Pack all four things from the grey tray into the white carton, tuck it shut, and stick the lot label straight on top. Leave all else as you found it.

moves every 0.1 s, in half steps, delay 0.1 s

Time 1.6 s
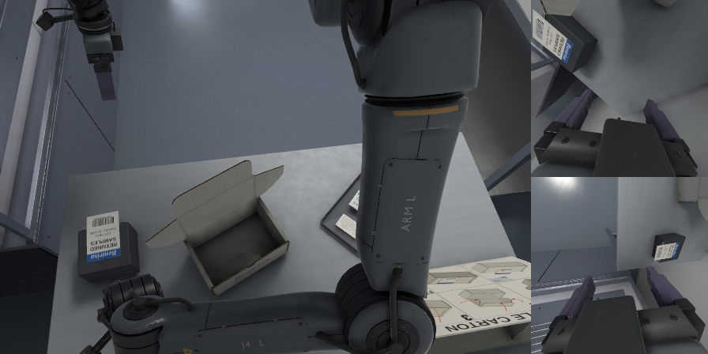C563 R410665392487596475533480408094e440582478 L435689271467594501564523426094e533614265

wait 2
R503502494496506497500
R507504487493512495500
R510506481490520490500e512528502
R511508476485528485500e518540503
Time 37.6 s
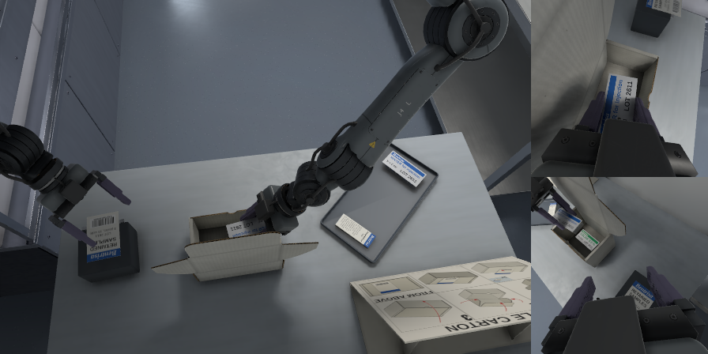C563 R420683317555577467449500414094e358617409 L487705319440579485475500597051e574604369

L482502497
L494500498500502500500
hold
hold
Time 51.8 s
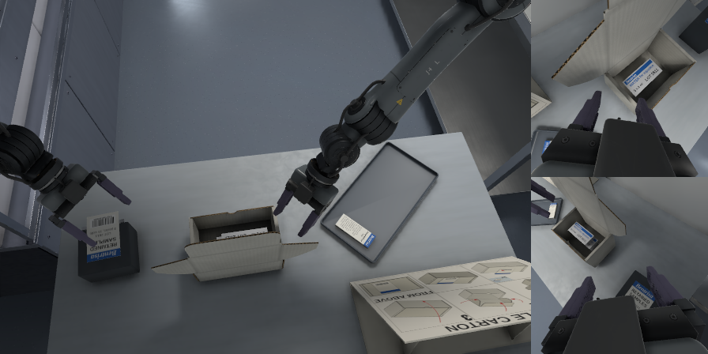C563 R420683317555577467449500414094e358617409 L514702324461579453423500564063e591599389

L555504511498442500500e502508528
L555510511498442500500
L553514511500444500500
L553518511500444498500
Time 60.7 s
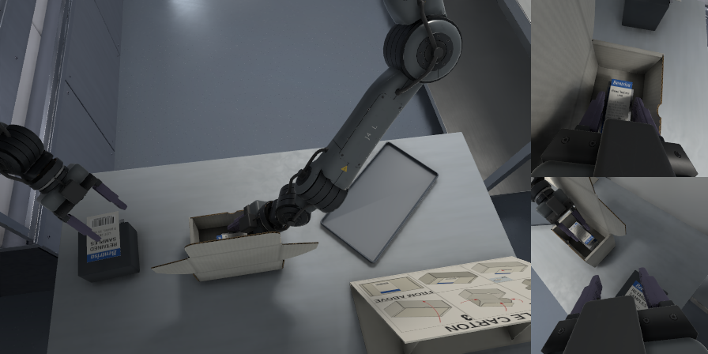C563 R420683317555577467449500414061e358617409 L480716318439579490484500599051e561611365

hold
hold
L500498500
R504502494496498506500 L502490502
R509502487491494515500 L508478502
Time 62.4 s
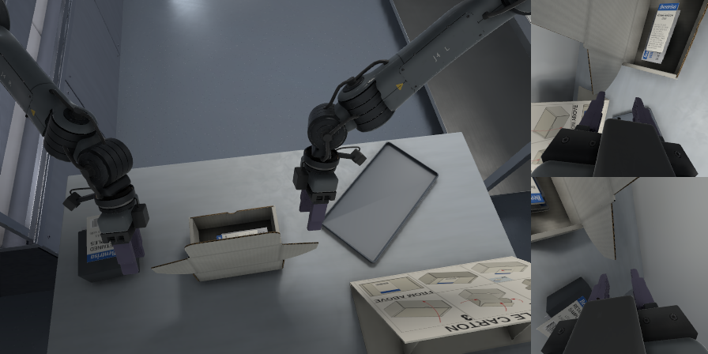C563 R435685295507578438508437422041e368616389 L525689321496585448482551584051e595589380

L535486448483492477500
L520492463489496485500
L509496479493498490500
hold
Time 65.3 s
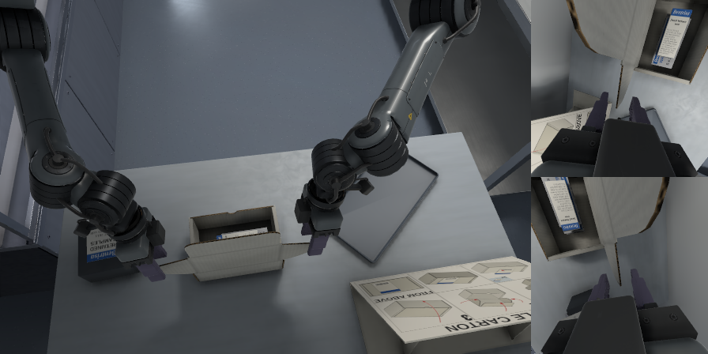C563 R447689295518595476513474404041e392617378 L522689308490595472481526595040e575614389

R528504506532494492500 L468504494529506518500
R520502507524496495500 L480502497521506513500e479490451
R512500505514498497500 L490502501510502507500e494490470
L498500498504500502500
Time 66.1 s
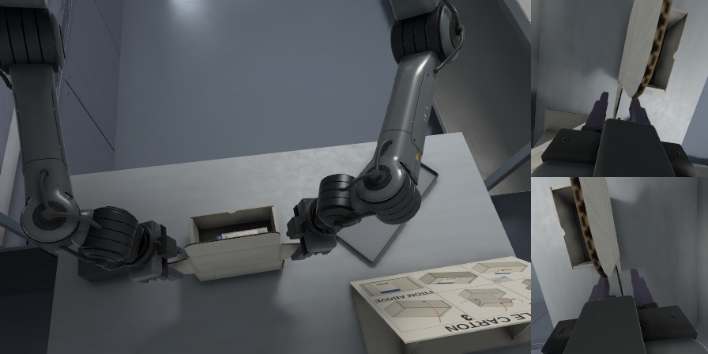C563 R455689297526597503516499401041e407606363 L515690307474597495483500599040e566614375

hold
hold
hold
hold
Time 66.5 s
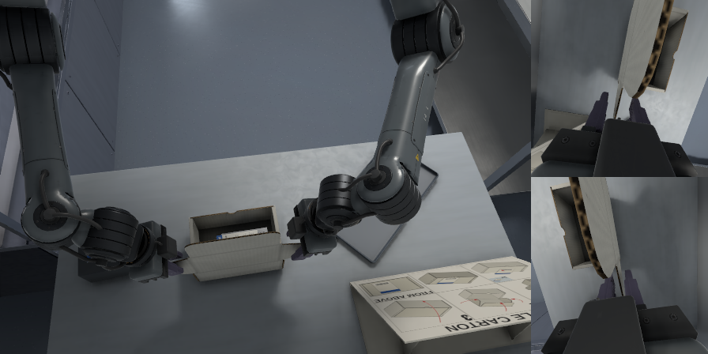C563 R455690297526597503516499401014e407606363 L515690307474597495483500599040e566614375

hold
hold
hold
hold
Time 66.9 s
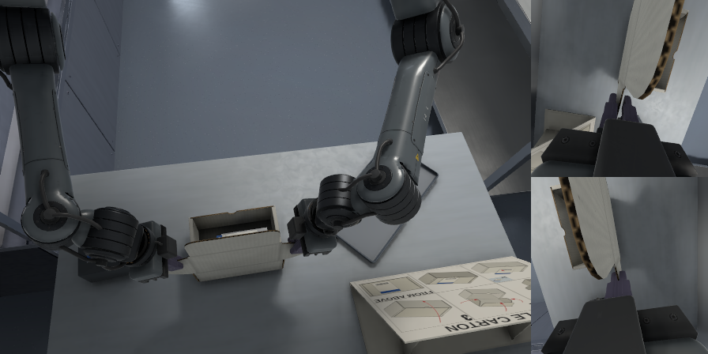C563 R455690297526597503516499401002e407606363 L515690307474597495483500599006e566614375

hold
R500500500500506500500 L500500502500494500500
R500500502500514500500 L498500504500486500500
R498500506500524500500 L498500506500478500500
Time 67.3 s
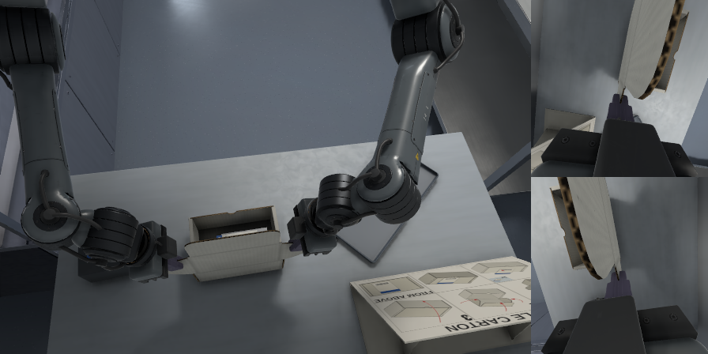C563 R455690297526597503514499401002e407607363 L515690307475597494481501598002e567614375

R498500508502532500500 L496500506502470500500
R501502510502536500500 L496500508502464500500
R500500508500538500500 L496500508500462500500
R501500510500538500500 L495500510500462500500
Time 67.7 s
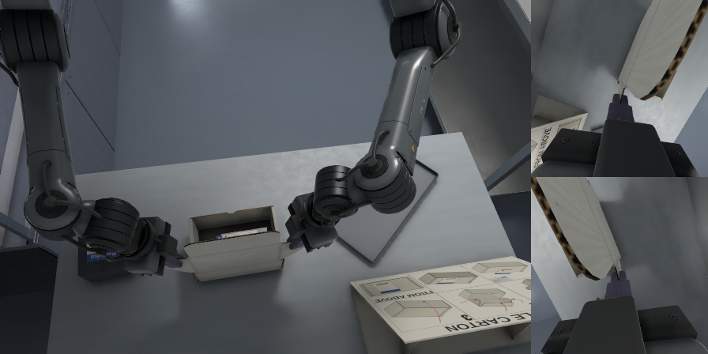C563 R454690299526597498492500400002e405612369 L514689308476597490461500592002e567616380

R503502512500538500500 L495500510500462500500
R503502510498538500500 L492500508498462500500
R503502512498538500500 L492500508498462500500
R503502512496538500500 L492500508496462500500
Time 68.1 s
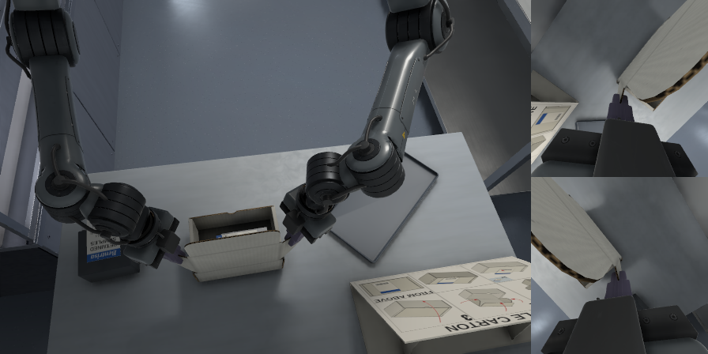C563 R455690301524596490464499407002e404619378 L513690311480596482436501577002e567619387

R505502512496538498500 L492502508496462500500
R505502514496536498500 L493502510496462500500
R507502512496536498500 L491502511494462500500
R507504512494538496500 L491502511492464500500
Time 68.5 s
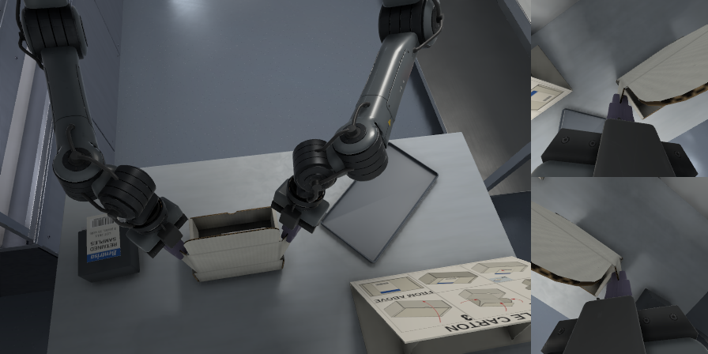C563 R456690303521596480439497421002e403624388 L511690313486596474416503555002e565622394

R507504514492536496500 L491502511492464502500
R507504514492536496500 L488502509492464502500
R507504512492536494500 L488504509490464503500
R507506514492534494500 L488504509488466503500
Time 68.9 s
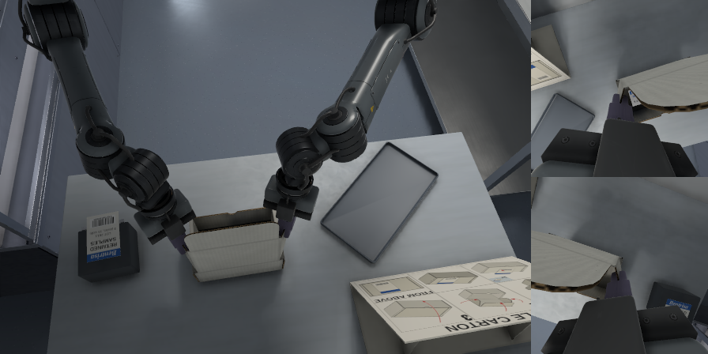C563 R457690306516594470419495442002e399628396 L509690315494594466404504529002e565623401

R507506514490534493500 L489504511488466503500
R507506514490534493500 L488506509486466505500
R507508514487534491500 L488506509486466505500
R507508514485530491500 L489506511484470505500
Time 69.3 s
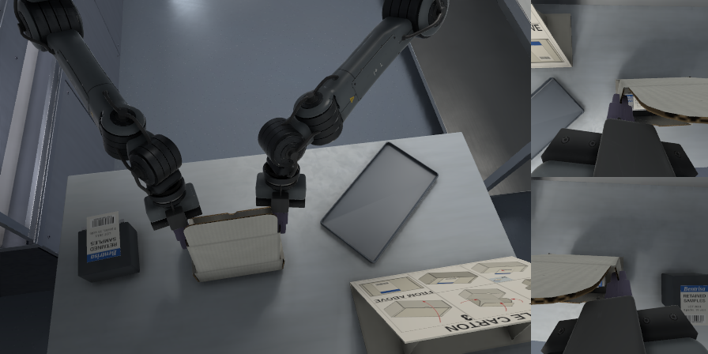C563 R459691309511590459406496467002e395629400 L507691317502590457400503502002e570621401

R507510514483526491500 L489508511482474505500
R503512516479518491500 L489512513478482501500
R499516518476508493500 L493514516476492499500
R499518518474502493500 L495516518474498495500
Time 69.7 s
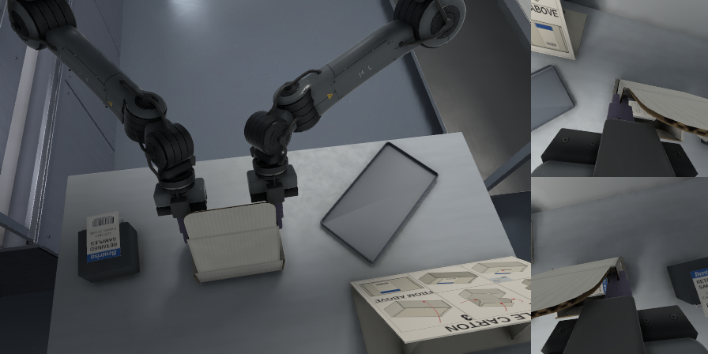C563 R460693312508583445401500487002e390628401 L505693319510583445402499482002e572617391

R499520518472498496500 L497518518472500494500
R497520516472498496500 L495520516472500496500
R497522516472500496500 L497520516472500496500e452524495
R497522514474500495500 L497520514474500495500
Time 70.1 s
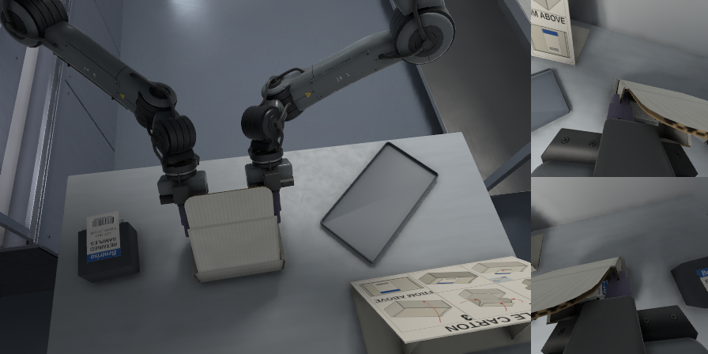C563 R459697316511569428401502487002e386628403 L504697323512569428402498481002e566619384

R497522514474500495500 L497520512474500495500
R497524512474500495500 L497520512472500496500e444536543
R497524512472500496500 L497522512472498496500e443536553
R497526510474500495500 L497522512472498496500e437532554
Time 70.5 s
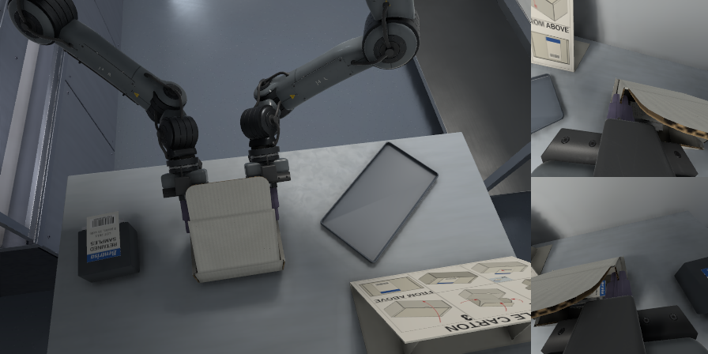C563 R459701318513551415401502486002e390630407 L504701326514551415402497482002e555625389

R498526508474500495500 L499522510472500496500e431526550
R498522506478500495500 L498518506476500495500e436520542
R500518506484500497500 L500514506484498497500e446514531
R500510504492500498500 L500508504490498499500
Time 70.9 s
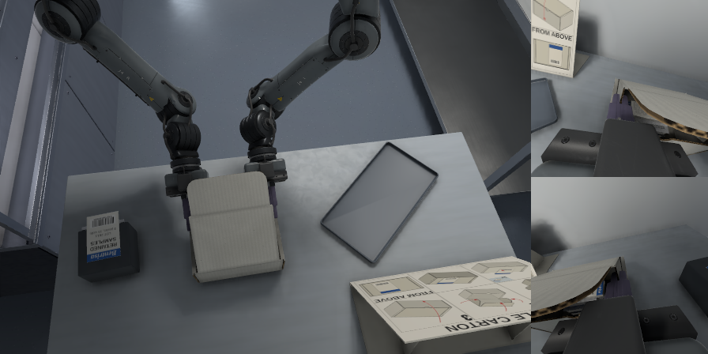C563 R458706320515531406401503485002e402631409 L503706328516531406402497482002e541631399

hold
L500500500500500500500
hold
R500504500500500500528 L500500500500500500514
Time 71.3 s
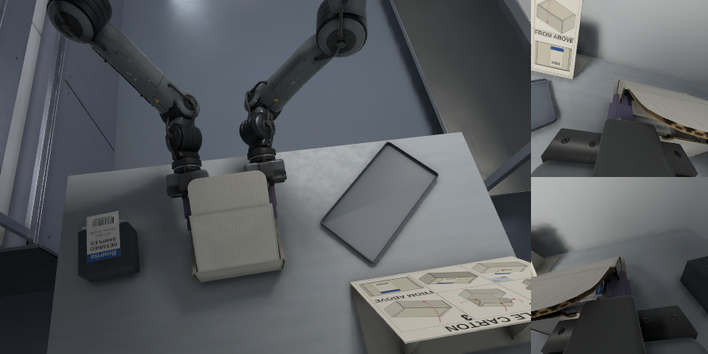C563 R458707321515527405401502485002e406632410 L503707328517528405402497482002e536632402

hold
hold
hold
R502500500
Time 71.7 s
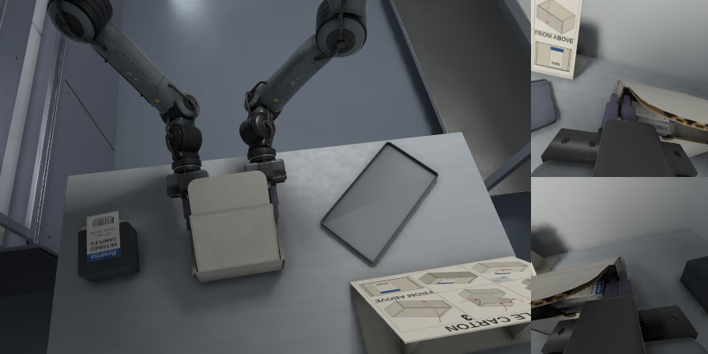C563 R458707321515527405401502485012e406632410 L503707328517527405402497482016e536632402

hold
hold
R498498506 L498498506
R497496514 L497496514
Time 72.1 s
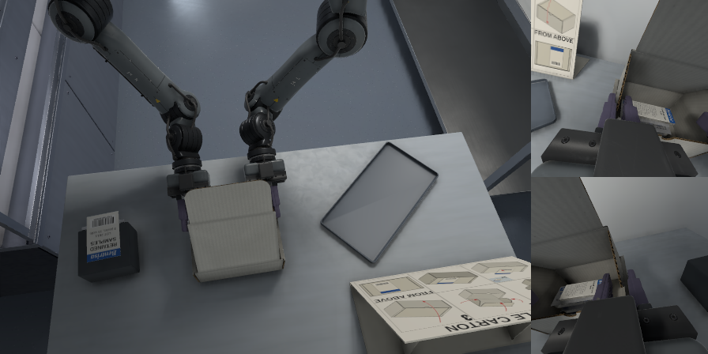C563 R458707321515527405401502485030e406632410 L503707328517528405402497482016e536632402

R496492532502502500500 L500492528500502500500e515500523
R495486548506502500500 L504488540502504500500e532498536
R496482564510500501500e437500526 L523486545508510500500e568490538
R494476576516498503500e431496528 L540482536512516499500e604476532
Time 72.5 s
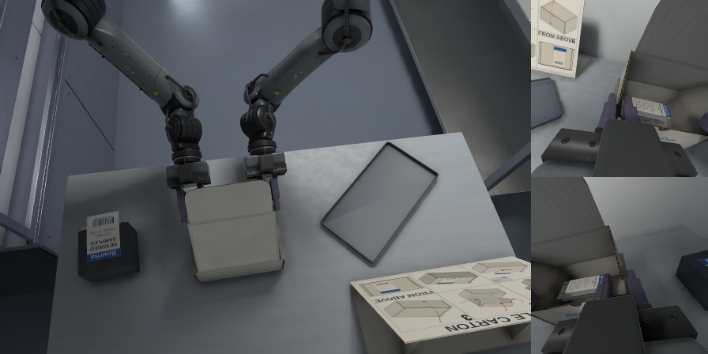C563 R458705328514529406401503486030e400632414 L504705334515529405401497483016e540632406

R501470582520498505500e432492532 L555480513518524497500e627458519
R501466584524500505500e440492533 L554484491524532497500e640440494
R508458568528500504500 L542486464526540499500
R516448543528498506500 L529488446530544498500
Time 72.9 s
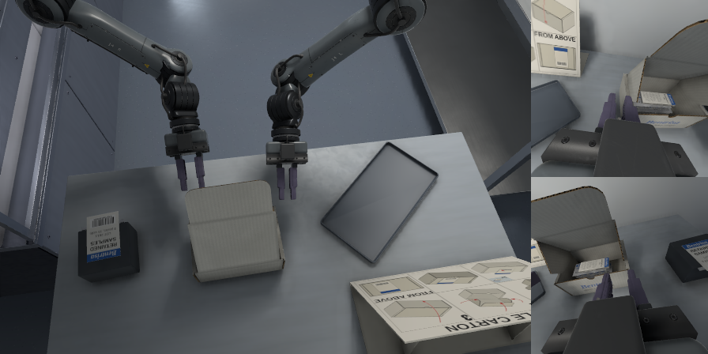C563 R457699346514544411401502486030e386631421 L514701338500541409400500501016e567623409

R527438510526498507500 L524490437532544496500
R533430486528500506500 L522492437534544496500
R543426474528500506500e532506466 L516494435534544496500
R546426467528500506500 L506498434534544496500
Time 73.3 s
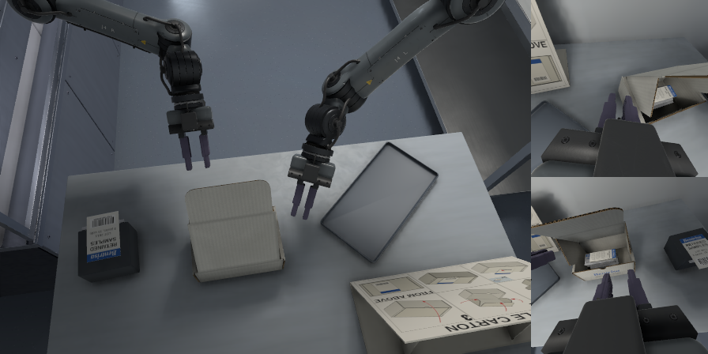C563 R463686350512564424401501485030e382630422 L519699325473561425406499533016e589604395

R550434467526500505500 L488504437536544496500
R555446473522500505500 L474510435536544496500
R547462479516500505500 L460512432534544496500
R533478486510500501500 L452514433534544496500
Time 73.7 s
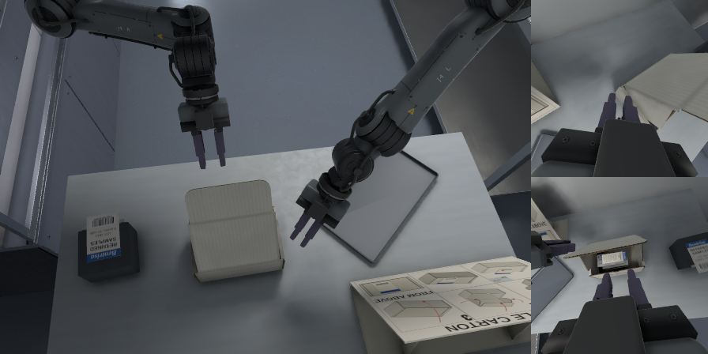C563 R473671344510578438401500484030e396632412 L516700311455577455421490561016e590595380

R516490495506500502500 L442514439532538496500
L433516450526528497500
L426522462516518497500e399512424
L420526475508508498500e409514447
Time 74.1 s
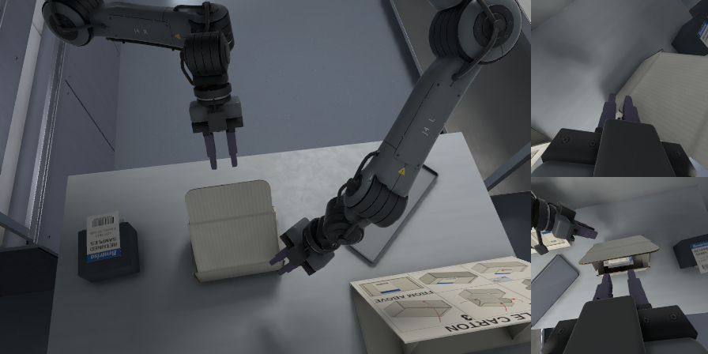C563 R478668342509581442401500484030e404631408 L504703298449585487441477577016e571598359

R500500500 L427530482
L441534487500500500500
L461530492
L478522497
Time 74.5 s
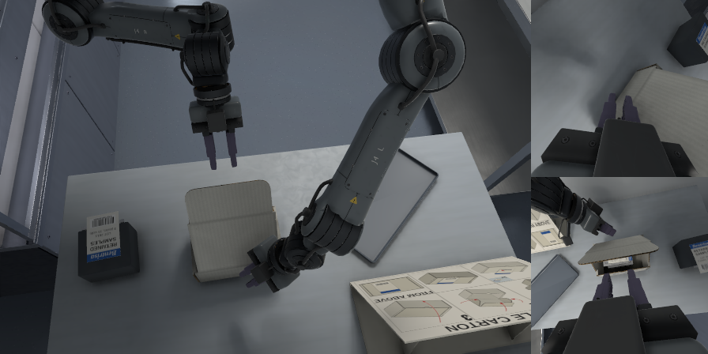C563 R478668342509581442401500484030e404631408 L488709294449586492444474578016e553602351

L492512498
hold
hold
L500500500
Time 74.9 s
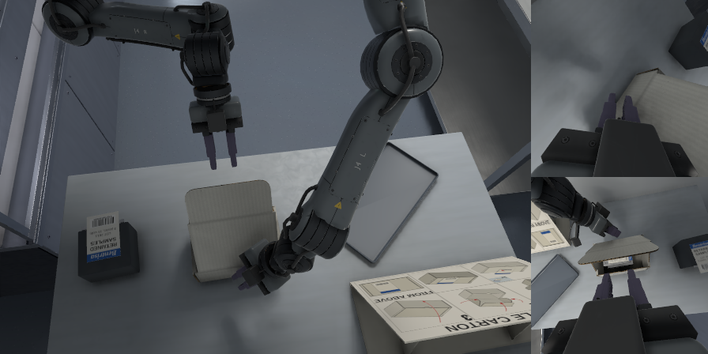C563 R478668342509581442401500484030e404631408 L485712294449586491444474578016e548604350

hold
R500500494502500500500e498498492 L498502500
R503500484506500500500e501496486 L498504502500502500500
R504500472508500502500 L498504504
R506500464512500503500 L498506506
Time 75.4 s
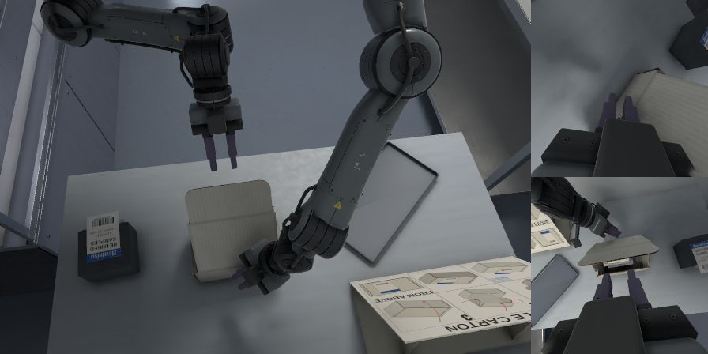C563 R478668341509582444401500484030e404631406 L485713294449586492444474579016e547604350

R506502464512502501500 L496508508
R504508470508500502500 L496506506500502500500
R503514486502500500500
R502520498494500498500
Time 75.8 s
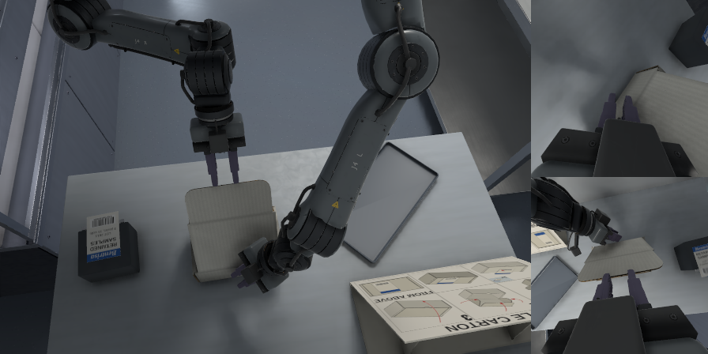C563 R479669333508587450401500485030e409630404 L485714295449586492445474579016e547605351

R499528510488500499500
R495536518484500497500
R493542520482500497500
R493548518482500497500
